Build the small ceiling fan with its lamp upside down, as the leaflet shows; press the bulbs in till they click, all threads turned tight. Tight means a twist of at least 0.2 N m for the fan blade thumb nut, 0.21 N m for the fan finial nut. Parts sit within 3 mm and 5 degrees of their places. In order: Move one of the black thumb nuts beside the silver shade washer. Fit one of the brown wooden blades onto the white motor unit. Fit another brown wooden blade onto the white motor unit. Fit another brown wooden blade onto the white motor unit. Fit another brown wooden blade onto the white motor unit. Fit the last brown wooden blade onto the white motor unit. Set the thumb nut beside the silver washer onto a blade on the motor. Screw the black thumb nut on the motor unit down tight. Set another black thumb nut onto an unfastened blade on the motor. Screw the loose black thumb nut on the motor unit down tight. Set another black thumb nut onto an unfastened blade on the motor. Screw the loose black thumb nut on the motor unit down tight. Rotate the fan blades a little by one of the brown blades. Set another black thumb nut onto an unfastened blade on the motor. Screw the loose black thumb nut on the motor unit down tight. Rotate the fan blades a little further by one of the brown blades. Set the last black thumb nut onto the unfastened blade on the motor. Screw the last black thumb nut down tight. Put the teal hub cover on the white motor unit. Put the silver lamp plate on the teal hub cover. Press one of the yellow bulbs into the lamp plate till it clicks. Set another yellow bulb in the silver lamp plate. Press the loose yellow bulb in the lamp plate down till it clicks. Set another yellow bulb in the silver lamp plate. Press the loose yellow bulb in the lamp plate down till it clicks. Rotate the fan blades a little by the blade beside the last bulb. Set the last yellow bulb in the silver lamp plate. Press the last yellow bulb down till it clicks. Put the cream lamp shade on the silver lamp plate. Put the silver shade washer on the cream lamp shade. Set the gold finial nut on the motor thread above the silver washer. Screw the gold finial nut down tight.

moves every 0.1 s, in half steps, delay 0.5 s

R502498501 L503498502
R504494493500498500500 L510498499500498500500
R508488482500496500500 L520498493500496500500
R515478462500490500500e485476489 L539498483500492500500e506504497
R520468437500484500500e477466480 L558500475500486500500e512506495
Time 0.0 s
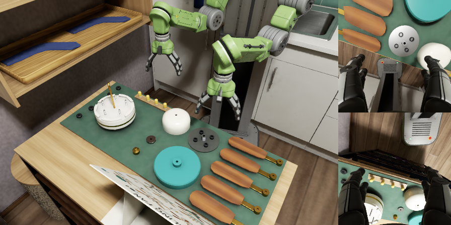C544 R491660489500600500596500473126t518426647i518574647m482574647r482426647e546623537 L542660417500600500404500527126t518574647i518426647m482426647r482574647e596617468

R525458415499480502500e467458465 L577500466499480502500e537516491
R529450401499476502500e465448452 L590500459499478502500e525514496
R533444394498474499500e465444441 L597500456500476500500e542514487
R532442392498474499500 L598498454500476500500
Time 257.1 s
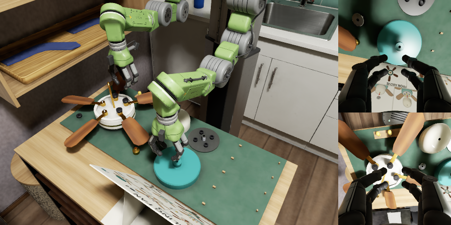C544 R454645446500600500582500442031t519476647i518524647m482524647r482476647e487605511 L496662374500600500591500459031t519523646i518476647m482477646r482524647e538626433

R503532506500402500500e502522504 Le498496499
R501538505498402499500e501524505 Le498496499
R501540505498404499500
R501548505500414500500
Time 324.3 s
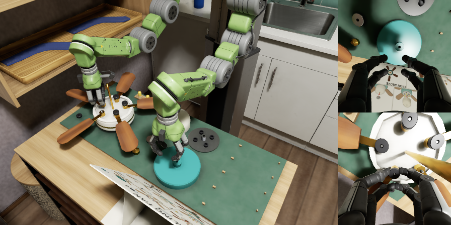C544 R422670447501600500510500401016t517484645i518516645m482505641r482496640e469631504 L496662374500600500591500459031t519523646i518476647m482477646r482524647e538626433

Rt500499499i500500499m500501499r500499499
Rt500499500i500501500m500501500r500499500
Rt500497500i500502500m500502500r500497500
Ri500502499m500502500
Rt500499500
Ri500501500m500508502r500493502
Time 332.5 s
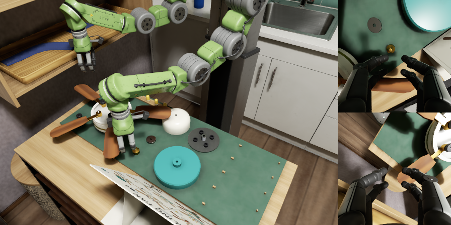C544 R407653488500600500509500400031t518476647i518524646m482523646r482477646e468619526 L458675393500600500521500402027t519522646i518479647m482476647r482522646e520627438

R479488484500440500500t500509498i500488497m500488497r500512497 L522470490
R473500478500422500500t500501500i500499500m500499500r500501500 L540468479
R471510474499408502500t500506498i500493498m500492498r500507498 L561468466
R473518471499402502500t500498501i500503502m500503502r500496502 L580470456
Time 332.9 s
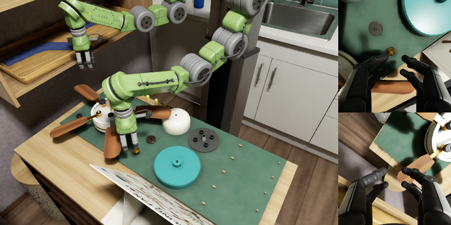C544 R406651487500600500513500401031t518476647i518524646m482523646r482477646e468617526 L461675394500600500521500402029t519523647i518478647m482474647r482521646e522628439

R474520469499398502500 L595476446
R477518468499398502500m500504501 L598480445
R481518468499398502500i500502500 L589484449
R484520468499398502500 L571486460
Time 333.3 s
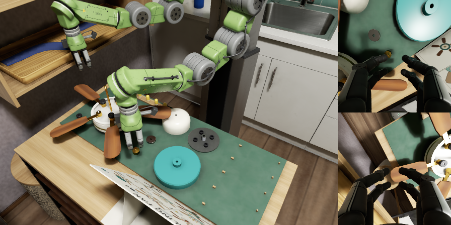C544 R401650483501600500558500419020t518481646i518518645m482518645r482483645e464611523 L467668391500600500521500402030t519523646i518477647m482476647r482523646e524627438

R485522466499398502500 L550490473
R488522465497398501500 L531494486
R490520465497398501500e484494475 L515498495
R496520463499398502500e487504474 Le502482504
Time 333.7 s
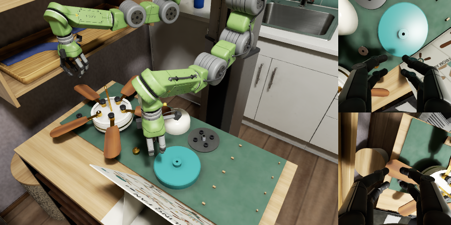C544 R396654477501600501596500471022t518481647i518519647m482519647r482480647e459608519 L484664381500600500521500402030t519523646i518477647m482476647r482523646e534625435

R500520463499398502500e488506472 Le499482502
R503518463499400502500e492500474
R506520462499398502500e493500473 Le497496498
R508520461499398502500
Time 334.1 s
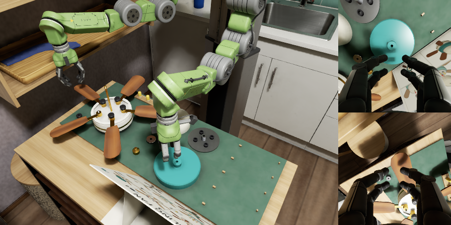C544 R392659468501600500584499554024t518480647i518520646m482520646r482480647e455604514 L496662374500600500521500402030t519523646i518477647m482476647r482523646e539624433

R509520459497402501500
R512528463498410499500
R511540472500426500500
R510550478499444502500
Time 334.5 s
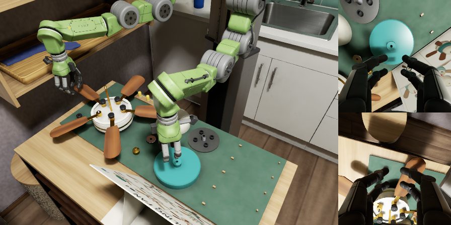C544 R392664460500600501524499597024t518480647i518520646m482520646r482480647e453604508 L496662374500600500521500402030t519523646i518477647m482476647r482523646e539621434

R507554488499466502500
R504550498497484501500
R502536501
R502522504
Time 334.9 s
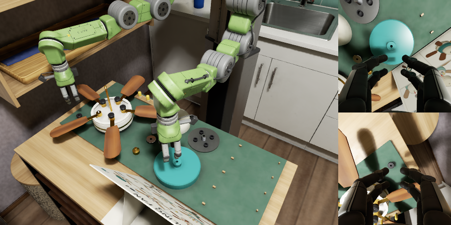C544 R394670451501600501456500590024t518480647i518520646m482520646r482480647e452602502 L496662373500600500521500402030t519523646i518477647m482476647r482523646e539621434

R502508504499500502500
R502500504
R502496504500500500500
hold
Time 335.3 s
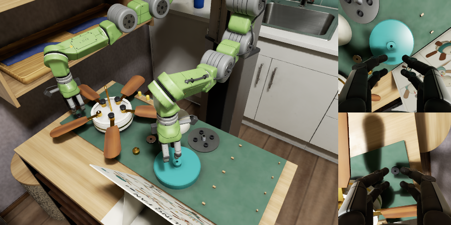C544 R395681448500600500437500578024t518480647i518520646m482520646r482480647e451604500 L496662373500600500521500402030t519523646i518477647m482476647r482523646e539621434

R502498504
hold
hold
hold
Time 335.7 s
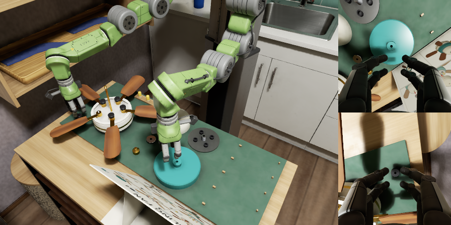C544 R395683448500600500437500578024t518480647i518520646m482520646r482480647e452605500 L496662374500600500521500402030t519523646i518477647m482476647r482523646e539621434

hold
L501498505
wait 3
R504504505
R502510504
